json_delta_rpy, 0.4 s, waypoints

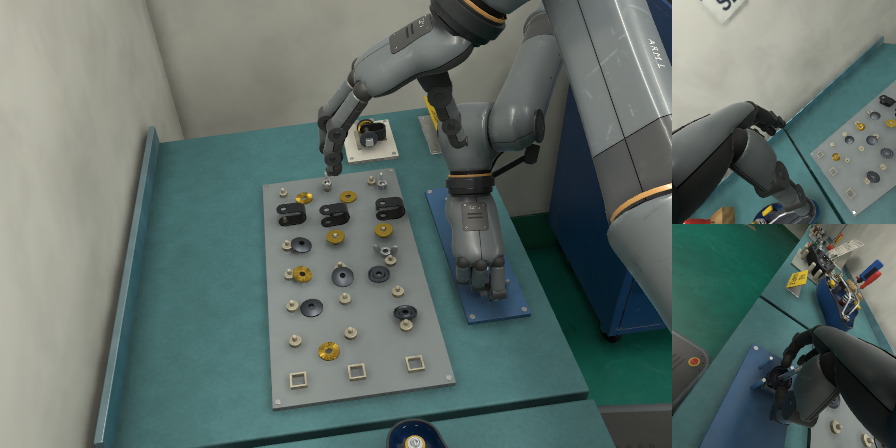R 376 -34 23, -1 -2 -100, 2 100 -2, 15, tips 17 24 108, 26 66 109, 6 45 65, -13 42 58. L 498 92 368, 0 0 -100, -100 0 0, 96, tips 17 13 122, 29 -106 123, 6 -107 125, -18 -107 121. Camera 516 642 753, 7 -75 -66, -100 -1 -8

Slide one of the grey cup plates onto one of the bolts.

{"right": {"position": {"x": -0.8, "y": 0.3, "z": -12.2}, "rotation": {"roll": 0.3, "pitch": -1.4, "yaw": 0.0}, "grip": 0.00, "thumb": {"thumb_x": 1.7, "thumb_y": 3.0, "thumb_z": -2.0}, "index": {"index_x": 0.0, "index_y": -4.7, "index_z": -1.6}, "middle": {"middle_x": 0.0, "middle_y": 0.1, "middle_z": 0.0}, "ring": {"ring_x": 0.1, "ring_y": 0.0, "ring_z": -0.1}}, "left": {"position": {"x": -0.5, "y": -0.1, "z": 0.3}}}
